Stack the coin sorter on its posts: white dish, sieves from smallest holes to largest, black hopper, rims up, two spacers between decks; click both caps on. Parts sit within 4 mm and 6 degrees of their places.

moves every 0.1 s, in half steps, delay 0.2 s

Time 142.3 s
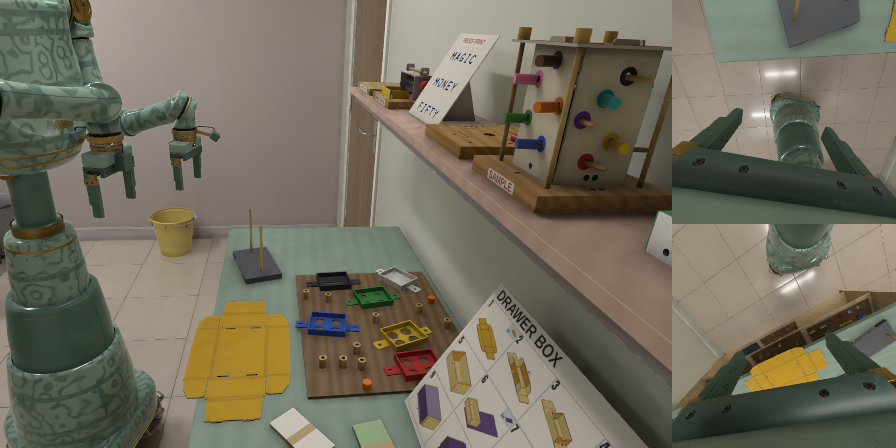C524 R386601488500600500513500599110e345530429 L399615576500600500487500401110e331575596

hold
R500498502
R499498508506502501500
R499496518514502502500e497496495
R498490528520504503500e499490494
R500484538528510502500e495492491
R502476551538514504500e492490487
R507464560546518505500e492486487
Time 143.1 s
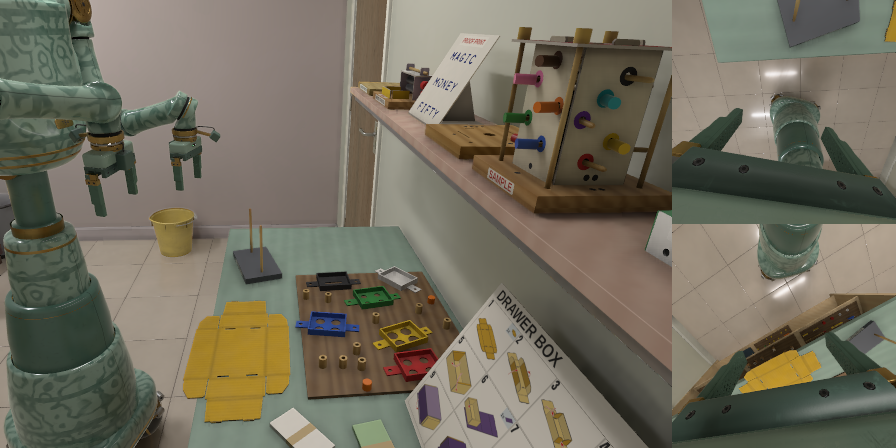C524 R386600492498600509515491598110e345530429 L399616576500600500487500401110e331575596

R514450565552522506500e492486487
R524436567558530505500e488486484
R534420564560536505500e489482482
R546408556562542506500e488484484
R560400542564546508500e486486484
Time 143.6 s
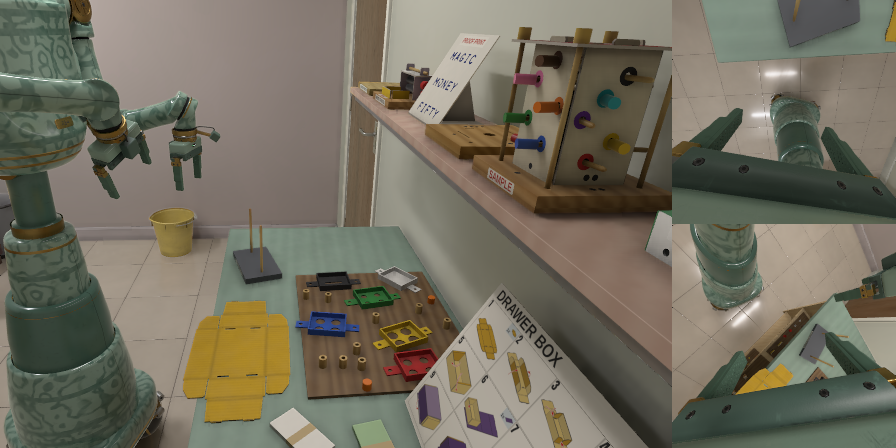C524 R389588508500586551535452580110e342526425 L399616576500600500487500401110e331575596

R571394523562550508500e486484484
R576396506558552507500e484486483
R577404488551552508500e486486486
R575414475545550509500e488490488
R568428466539544508500e487492490
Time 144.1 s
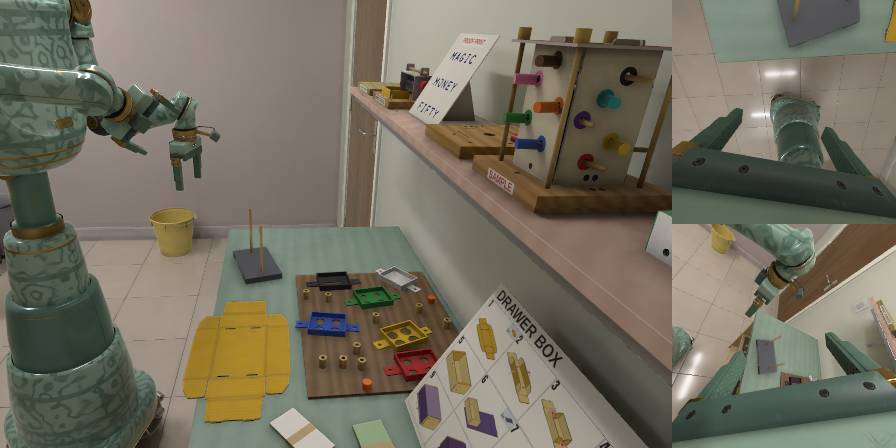C524 R406562517527547584563425522110e339521421 L399616576500600500487500401110e331576596

R556444464533538507500e489496492
R544458466525530506500e491496493
R528474474518522503500e495496495
R514484486508512501500e496498497
R505494497502504500500e498502500
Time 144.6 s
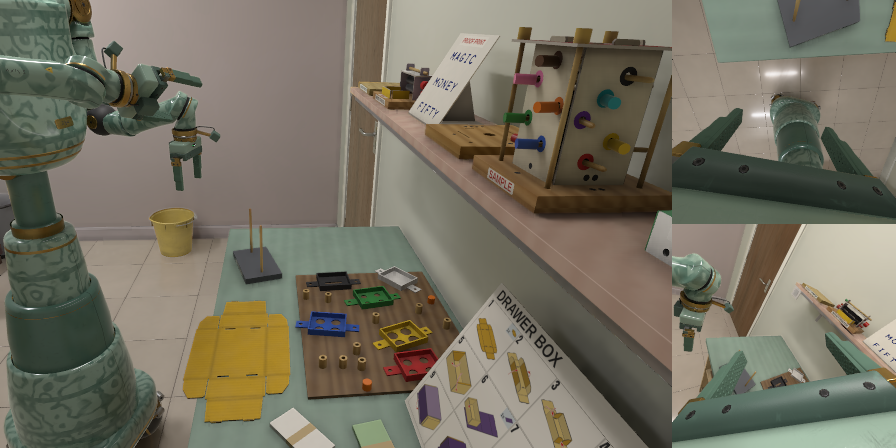C524 R423544509556523580568433471110e337519419 L399616576500600500487500401110e331576596

Re500502500
hold
hold
hold
R503496496502502500500
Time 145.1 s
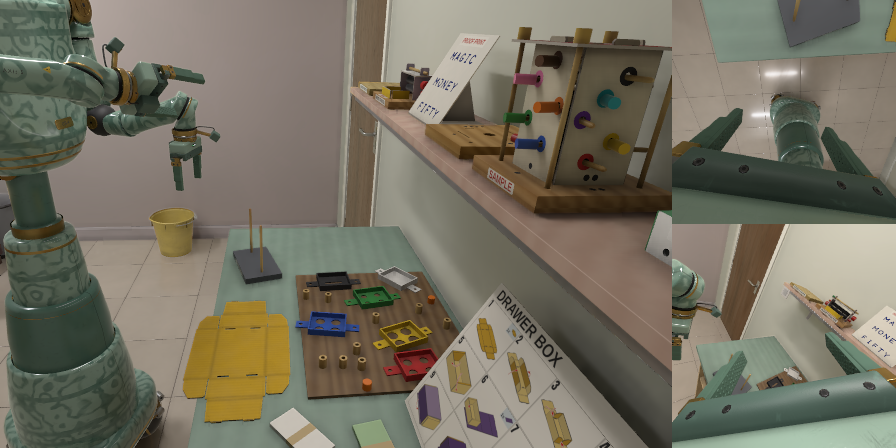C524 R425542507560520577567434465110e336519418 L399616576500600500487500401110e331576596

R512488488508510501500
R524480475514518504500
R533472461519526507500
R544468442525534510500
R548468425528542513500e489492492
R551472409532550515500
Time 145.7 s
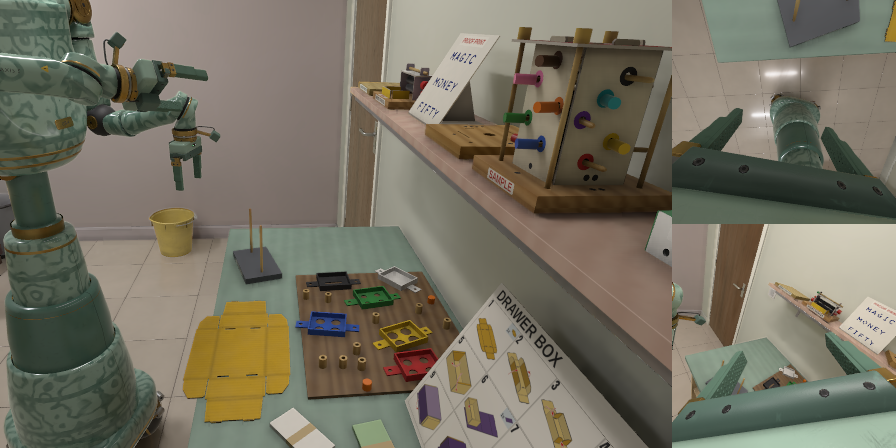C524 R429539503567516572564439454110e336518418 L399616576500600500487500401110e331576596

R550480390533558519500
R542490375533562521500
R527504365532564525500e483490489
R512520360532566529500
R493532363529566533500
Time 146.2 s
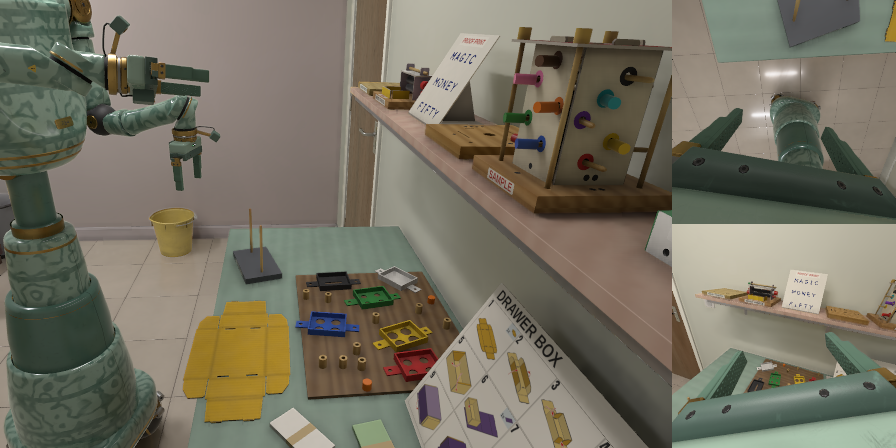C524 R443532474593512534536470412110e333514415 L399616576500600500487500401110e331575596

R476540371527564535500
R461548387525560536500
R448548403520554538500
R441544422516546537500
R439540438515538535500
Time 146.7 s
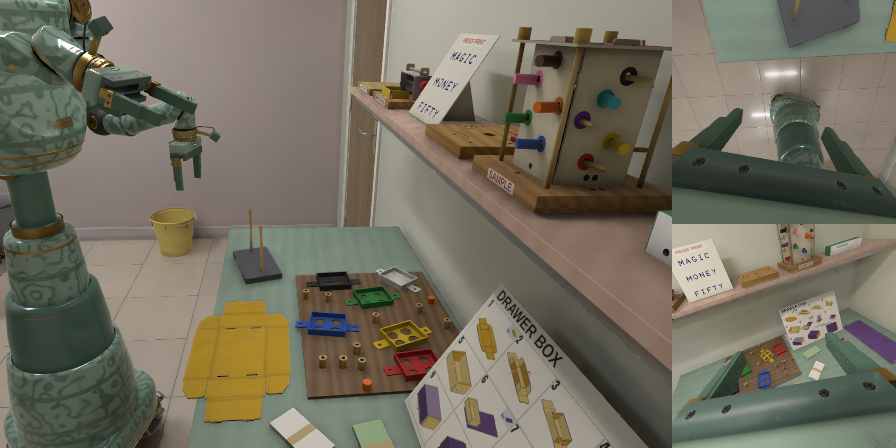C524 R440541439590539483482500402110e328511412 L399616576500600500487500401110e331575596

R443534453513532530500
R453526466508524526500
R463518478505516519500
R476510488504510513500
R489504494
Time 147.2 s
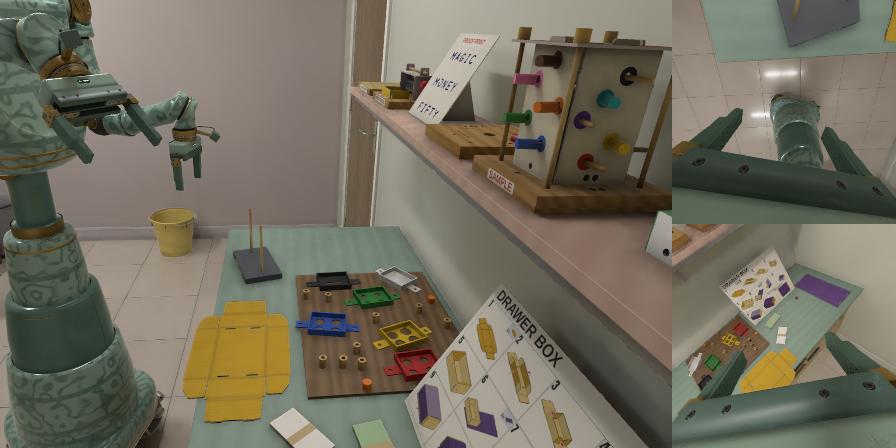C524 R425551423565566464450501413110e324508410 L399616576500600500487500401110e331575596

R496500499500502502500
hold
hold
R500500500
B500499502
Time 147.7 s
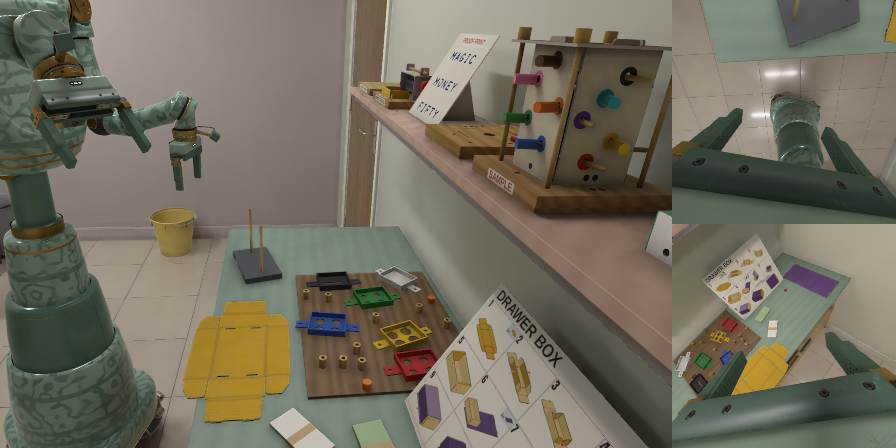C524 R422553421559571462446500416110e324508410 L399616576500600500487500401110e331575596

B500496508
B501492515
B502488523
B502484531
B502481538
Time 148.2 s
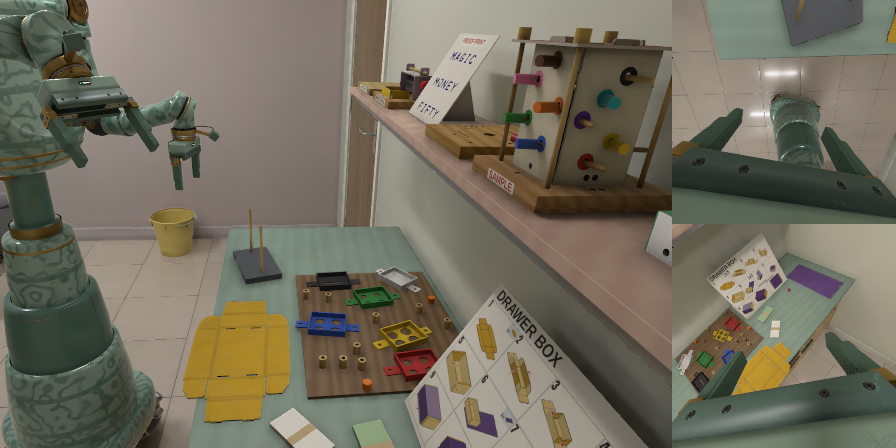C524 R426553423561571463449500414110e327508409 L397616577500600500490500400110e329575595

B503478545
B504474551
B504471557
B505469562
B506466567
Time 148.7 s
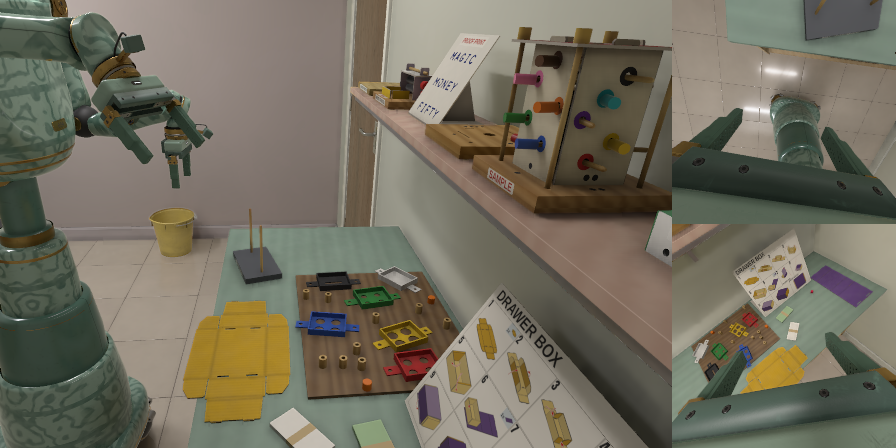C524 R445553433566571474464500407110e348508403 L391616580500600500507500400110e322575588

B506464571
B506463574
B507461577
B507460580
B507459582
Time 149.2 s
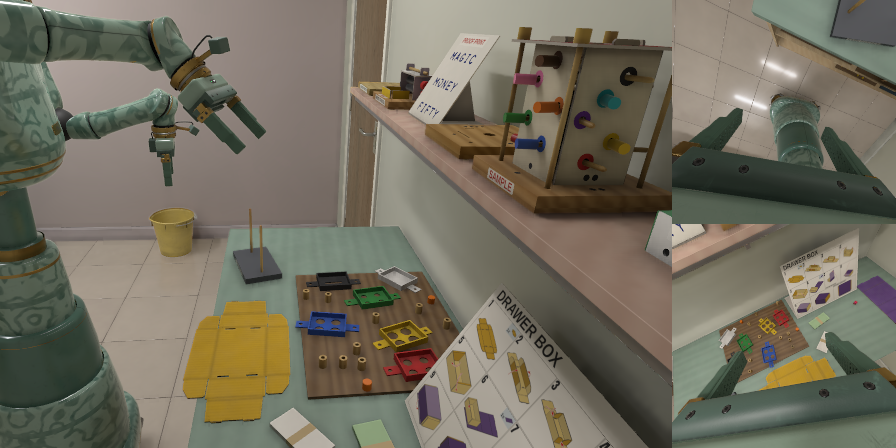C524 R471553456570571493490500400110e385508402 L380616583500600500533500406110e311575573

B507459582
B507459581
B507459581
B507460579
B506462576
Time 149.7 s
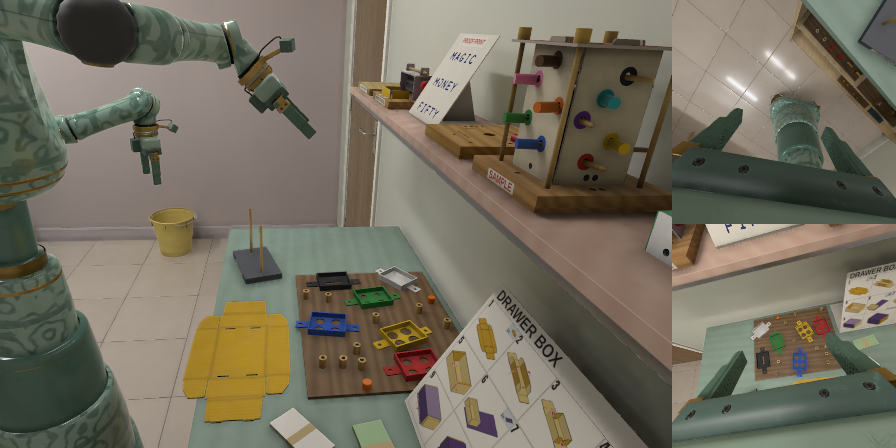C524 R493553491569571515522500402110e427508412 L366616583500600500561500421110e304575552

B506463574
B506465570
B506466566
B505469561
B504472556
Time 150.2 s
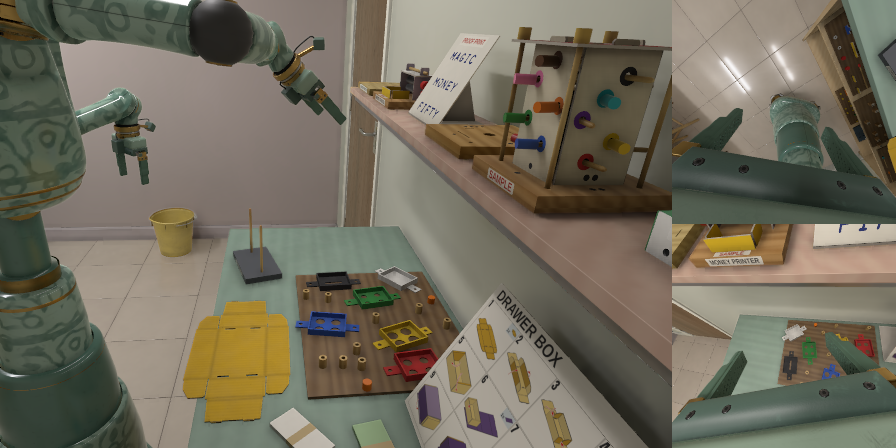C524 R502553523563571532546500411110e462508433 L355616580500600500580500439110e304575531

B503475550
B503478543
B503482536
B502486529
B501489521
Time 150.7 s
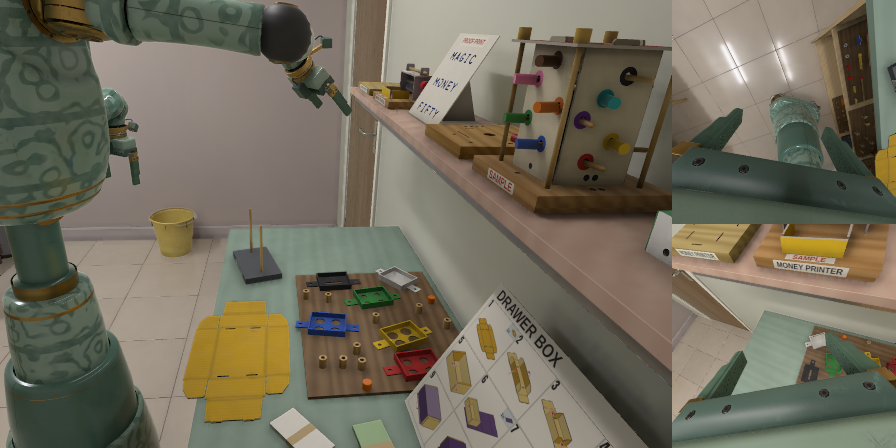C524 R502553552554571545564500423110e482508454 L347616575500600500591500458110e307575517

B501493514
B500497506
hold
hold
hold
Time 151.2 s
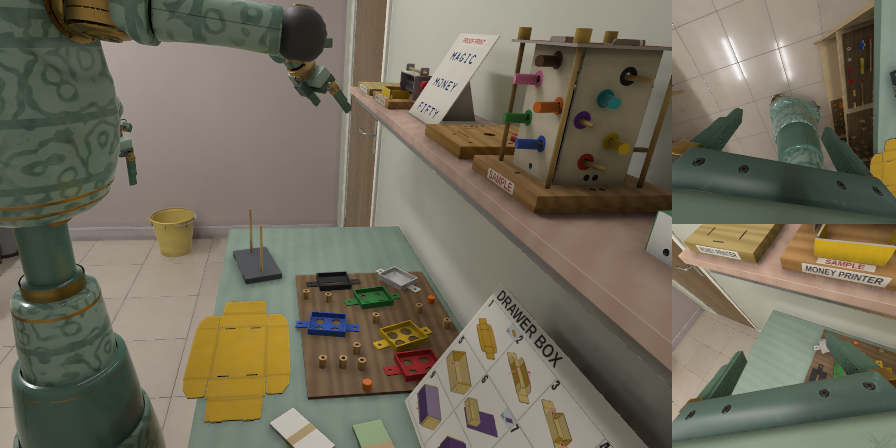C524 R502553560551571549569500427110e488508462 L345616574500600500593500464110e309575513

hold
hold
R500502500 L500502500
R498508500e500514500 L498508500e500510500
R498516500e500526500 L498516500e500520500
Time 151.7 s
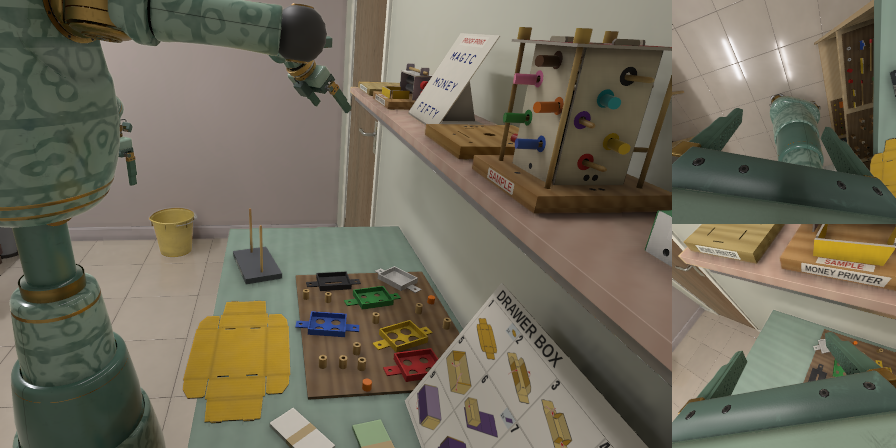C524 R502553559552571549569500427110e488508462 L345616574500600500593500464110e309575513

R500524500e500534500 L500524500e502528498
R500530500e500540500 L500532500e502532498
R500538500e500546500 L500538498e500538500
R500544500e500548500 L500544498e496542501
R498550498e500550500 L500552500e494542501
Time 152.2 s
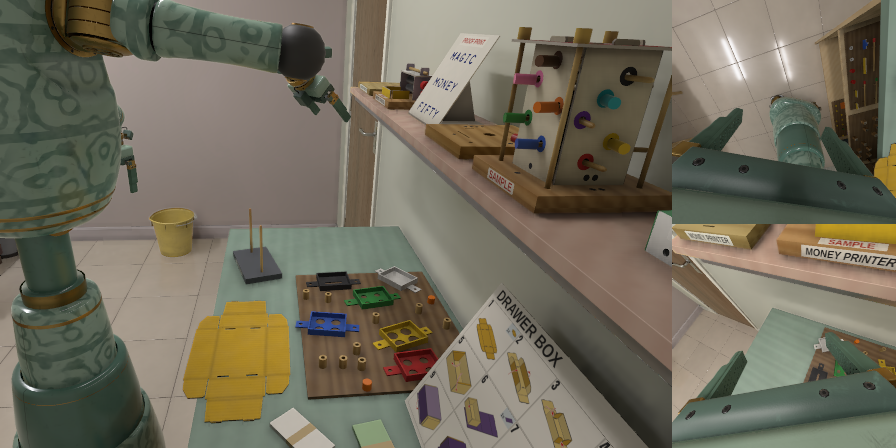C524 R502559559552571548569500427110e488515462 L345621574500600500593500464110e309581513

R498548500e500548500 L500548500e496540501
R500540500e500544500 L498540500e500540500
R500538500e502542500 L498538500e502540500
R500538500e502542500 L500538500e500540500
R500538500e502544500 L500540498e500540500
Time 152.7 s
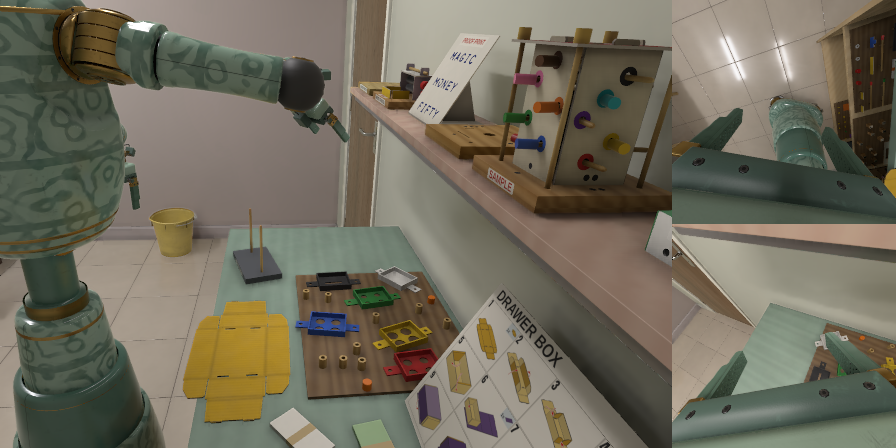C524 R501573559551571548569500427110e488528462 L345635574500600500593500464110e308592513

R500538498e502542500 L500538500e502540500
R498536498e502540500 L500536500e502540500
R500538500e502542502 L500538500e500540500
R500540500e502544502 L498540498e500540500
R500538500e502542502 L498538500e502540500
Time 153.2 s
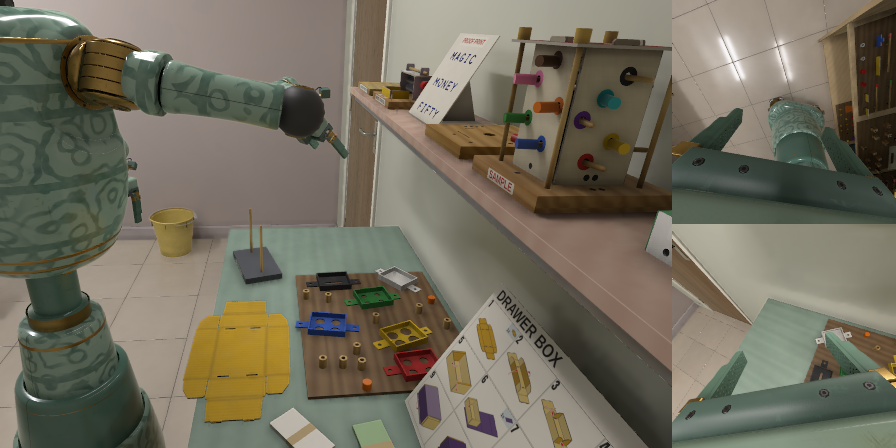C524 R501584559551571549569500427110e489540461 L345646574500600500593500464110e308604513

R500536500e502540500 L500536500e504540501
R498540500e502542502 L500540500e500540502
R498542500e502542502 L500540500e500540502
R500538500e502542500 L500538500e502540500
R500536498e502542500 L500536498e502540500
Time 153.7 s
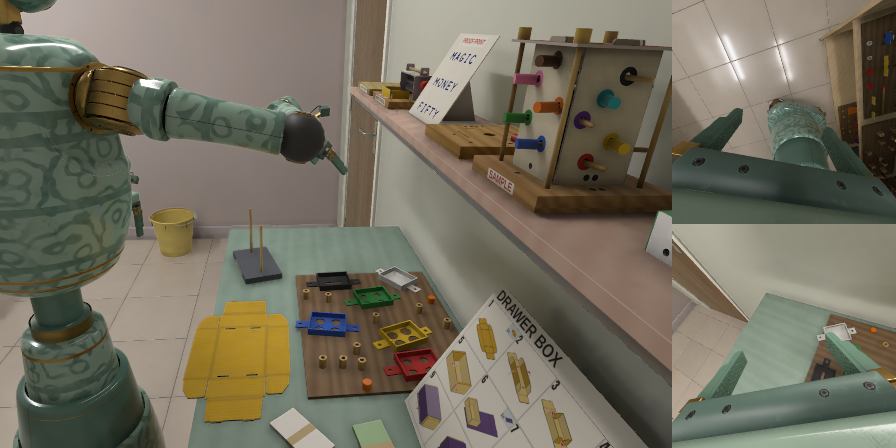C524 R501595560551571549569500427110e489552462 L345658574500600500593500464110e308615513

R500536498e504540501 L498538498e502540500
R500540500e504540503 L498540500e502542500
R500540500e504542503 L500538500e504542501
R500538500e504544503 L500538500e502542500
R498540500e504544503 L500540500e502542502
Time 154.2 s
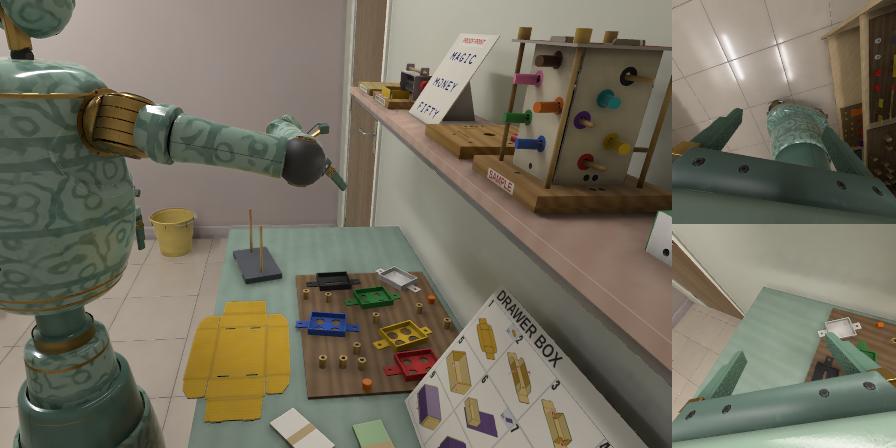C524 R502606559551571548569500427110e490563462 L345668573500600500593500464110e309626513

R498540500e504542503 L500540500e502542502
R500540500e504542503 L500542500e502542502
R500542500e504544503 L500542500e500542500
R500540498e504542503 L498540498e502542500
R500536498e504542501 L498538498e504542501
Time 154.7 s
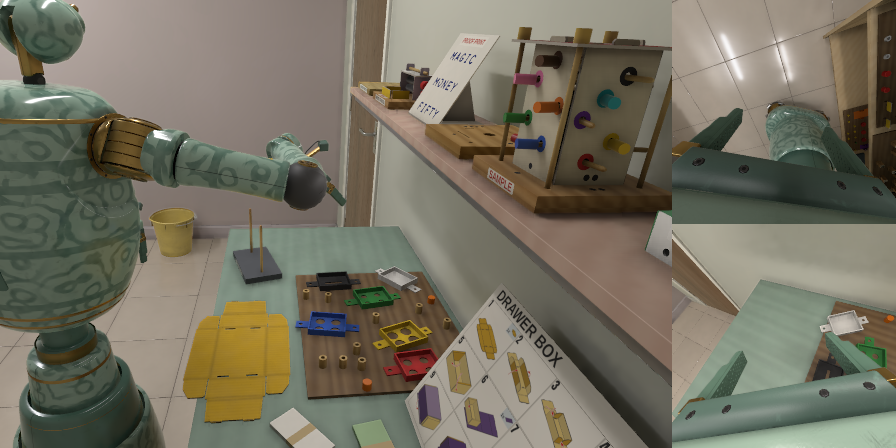C524 R501618560551571548569500427110e491575462 L345680573500600500593500464110e309638513

R498538500e504542503 L500538500e502542502
R500538500e504542503 L500538500e502542502
R500534500e504540503 L500536500e504542501
R498530498e506540503 L500532500e508542499
R500522498e504534501 L500524500e510536498
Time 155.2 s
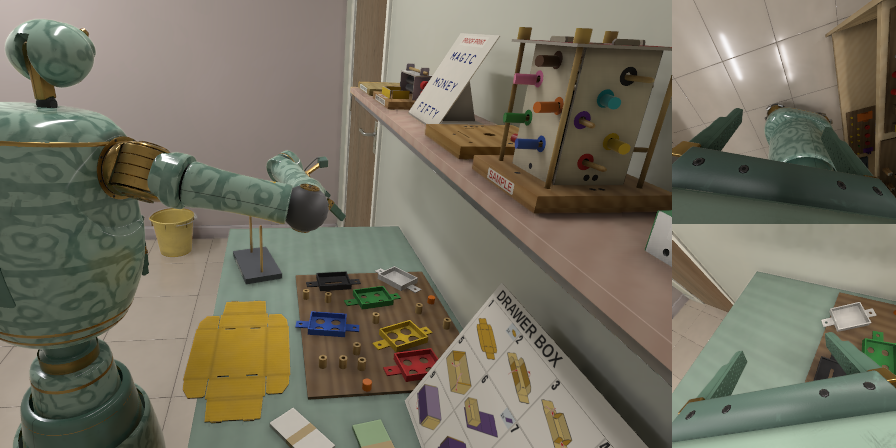C524 R502627560551571549569500427110e492587462 L345690573500600500593500464110e309650513

R500516500e502524502 L500516500e506522499
R498508500e500512502 Le502510500
Re500504500
hold
R500500500
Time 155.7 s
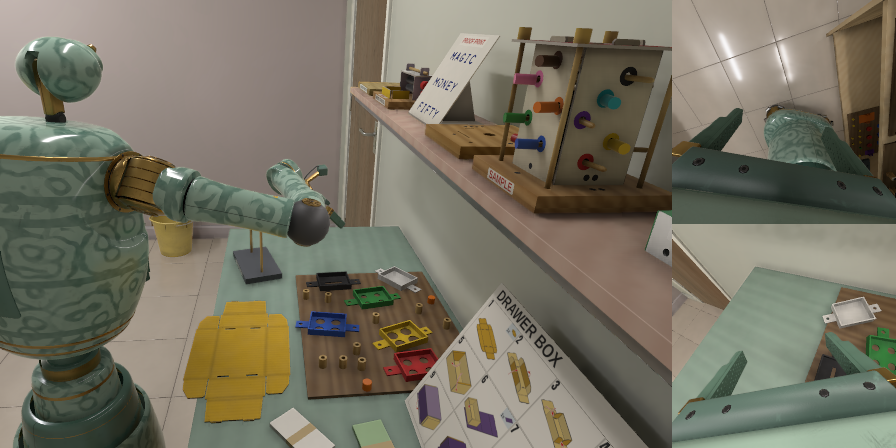C524 R501633559551571549569500427110e493594462 L345695574500600500593500464110e311658512

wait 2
R513504496
R528510492
R543518486
R557524483500500500497
R572530481
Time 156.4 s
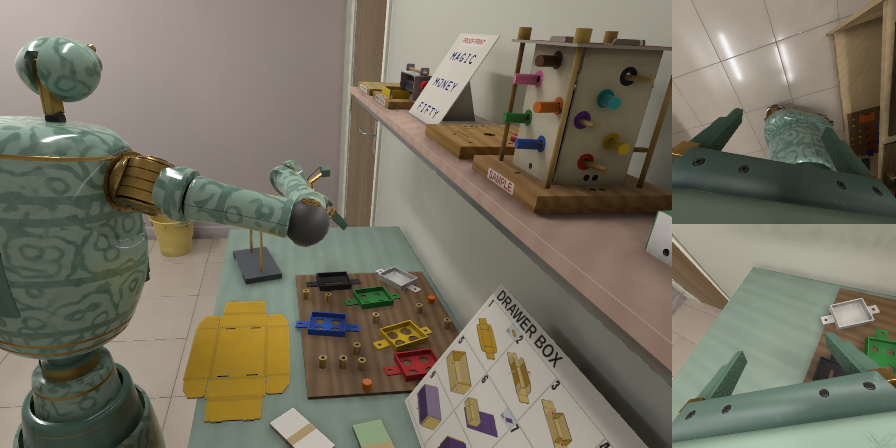C524 R504634559551571549569500427110e493594461 L345695574500600500593500464110e311658512

R580532478
R583534475
R585534475500500500496
R585534475
R585534475
